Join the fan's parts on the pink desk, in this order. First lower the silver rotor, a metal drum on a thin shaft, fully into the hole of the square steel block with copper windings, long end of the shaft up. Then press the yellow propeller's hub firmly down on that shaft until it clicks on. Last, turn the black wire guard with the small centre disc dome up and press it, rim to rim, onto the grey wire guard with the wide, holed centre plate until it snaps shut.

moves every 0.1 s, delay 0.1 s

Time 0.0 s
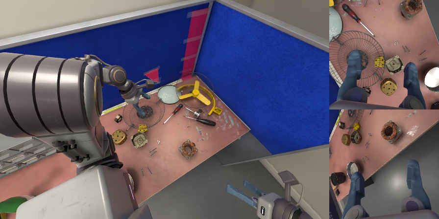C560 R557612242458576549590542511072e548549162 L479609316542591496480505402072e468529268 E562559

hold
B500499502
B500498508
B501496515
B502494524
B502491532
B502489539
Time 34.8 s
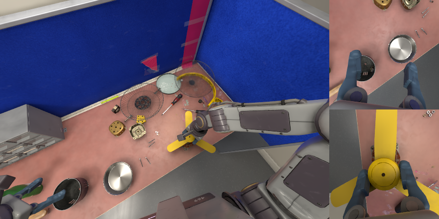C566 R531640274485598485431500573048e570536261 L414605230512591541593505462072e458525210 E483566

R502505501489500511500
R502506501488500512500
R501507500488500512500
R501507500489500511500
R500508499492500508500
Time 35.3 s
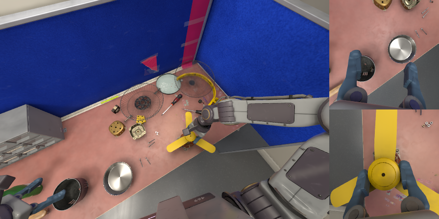C566 R531639275472592473431500572048e579541265 L414605230512591541593505462072e458526210 E483566

hold
hold
hold
hold
R500501498
R500498498
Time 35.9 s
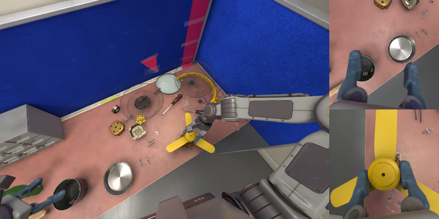C566 R532640275465587465431501572048e582544266 L414605230512591541593505462072e458526210 E483566

R500496497502500498500
R499495498505500495500
R498497499509500491500
R497500498512500488500
R498502498514500486500
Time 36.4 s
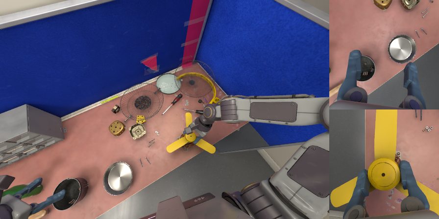C566 R531639274469590470431501572048e580541264 L414605230512591541593505462072e458525210 E483566

R498502497513500486500
R499502498509500490500
R499502499
R500502501
R501502501
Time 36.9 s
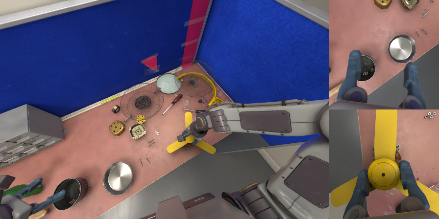C566 R531640273485598485431501572048e570536261 L414605230512591541593505462072e458525210 E483566

R501502501
R501501501
R502501502
R502501502
R502502502
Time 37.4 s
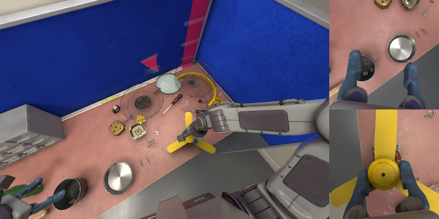C566 R531640273485598485431501572048e570536262 L414605230512591541593505462072e458525210 E483566

R502502502500500500500
R502502502497501504500
R502503502493501508500
R502503502490500511500
R502504501488500512500
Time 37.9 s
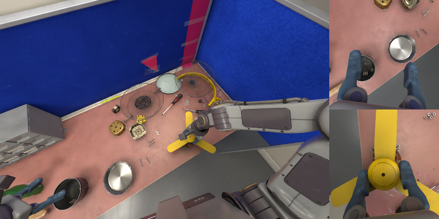C566 R531640274481596481431500573048e573538263 L414605230512591541593505462072e458525211 E483566

R501504501488500512500
R501505500489500511500
R501505500493500507500
hold
hold
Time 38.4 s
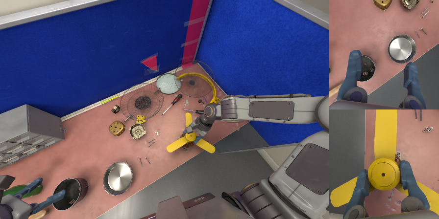C566 R532640275465587466431500572048e582544266 L414605230512591541593505462072e458526210 E483566

hold
R499501499
R498498499
R497496499502500497500
R497495500505500495500
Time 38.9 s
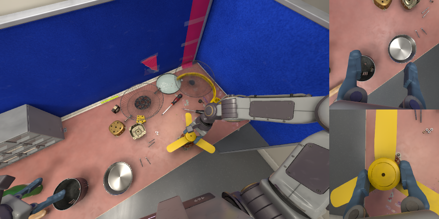C566 R532640274465587466431501572048e583544266 L414605230512591541593505462072e458525210 E483566

R497497500509500491500
R497500498512500488500
R498502497513500486500
R498502497513500486500
R498502498509500490500
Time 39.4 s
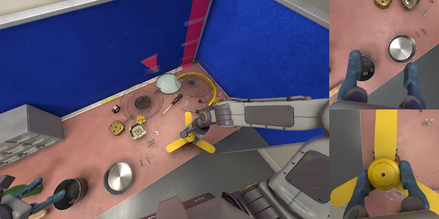C566 R531639274479596479431501572048e575538263 L414605230512591541593505462072e458525210 E483566

R499502500
R500502500
R501502501
R501502501
R501501502
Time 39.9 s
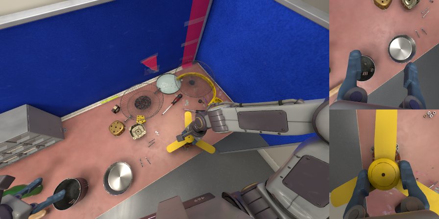C566 R530640274486598485431501572048e569536261 L414605230512591541593505462072e458525210 E483566

R502501502
hold
R502501501
R501501501500500501500
R501502501496500504500
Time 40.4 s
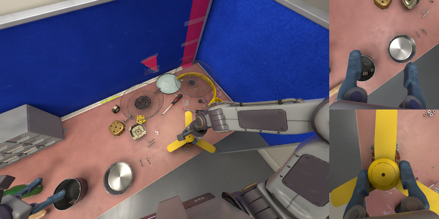C566 R531640274485598485431501572048e569536262 L414605230512591541593505462072e458525210 E483566

R501501501492500508500
R501501501489500511500
R501501501489500512500
R501501500489500513500
R500501500489500512500
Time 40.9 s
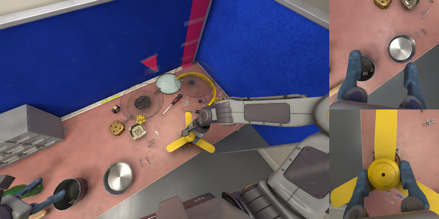C566 R531641275473592473431501572048e576541265 L414605230512591541593505462072e458525210 E483566

R500501500492500508500
hold
hold
hold
R500506499
R500511499
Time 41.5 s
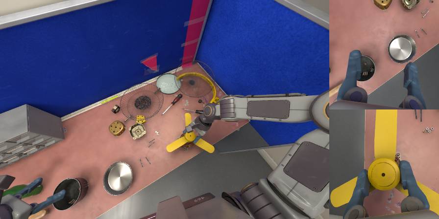C566 R532641275465587465431501572048e582545267 L414605230512591541593505462072e458525210 E483566

R500514499
R500513499
R500511499
R500509499
R500508500
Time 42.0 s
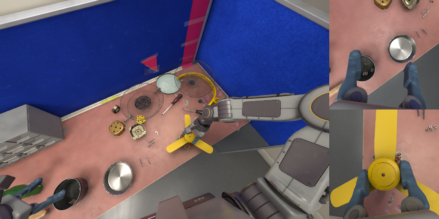C566 R532646274464587465431501572048e581548270 L414605230512591541593505462072e458525210 E483566

R500507500
R500508501
R500510500
hold
hold
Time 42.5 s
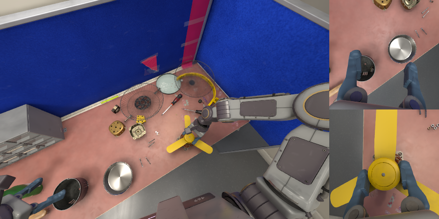C566 R532646280465586464431502572048e580547277 L414604236512591541593505462072e458524216 E483566

hold
R500505500
R500501500500500500517
R500500500
hold
hold
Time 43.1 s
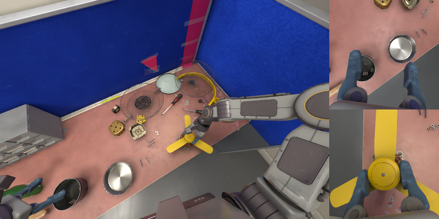C566 R532647274465586464431502572048e580549271 L414605230512591541593505462072e458526210 E483566

hold
hold
hold
hold
R500498500
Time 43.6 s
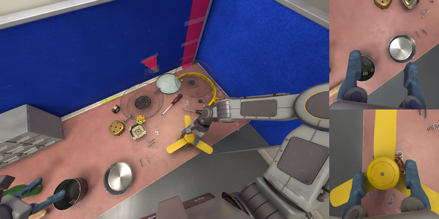C566 R532647274465586464431502572065e580549271 L414605230512591541593505462072e458525210 E483566

R501489501
R502478501500500500496
R502468502
R502461503500500500484
R503454504
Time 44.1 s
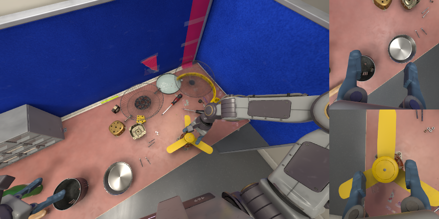C566 R533639275465586464431501572064e582545267 L414605230512591541593505462072e458525210 E483566

R504452504
R503464503
hold
R500495500
hold
